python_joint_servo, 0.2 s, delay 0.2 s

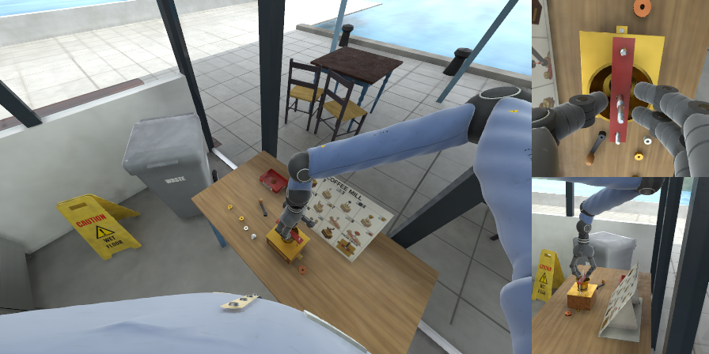R joints 88 15 -117 123 -67 -16 44, 492 23 185, 0 1 -100, -87 49 1, 28, tips 0 -26 176, 15 25 178, -15 25 178. Torso joints 896. Camera 132 18 946, 61 19 -77, 29 -96 0
arm.servo_j([1.544, 0.267, -2.039, 2.146, -1.164, -0.279, 0.768])
arm.gripper.move(0.028)
arm.move_thumb(0.000, -0.026, 0.176)
arm.move_index(0.015, 0.025, 0.178)
arm.move_middle(-0.015, 0.025, 0.178)
torso.move(0.896)

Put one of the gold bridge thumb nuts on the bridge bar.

arm.servo_j([1.644, 0.277, -1.979, 2.220, -1.204, -0.177, 0.835])
arm.gripper.move(0.029)
arm.move_index(0.015, 0.024, 0.178)
torso.move(0.895)
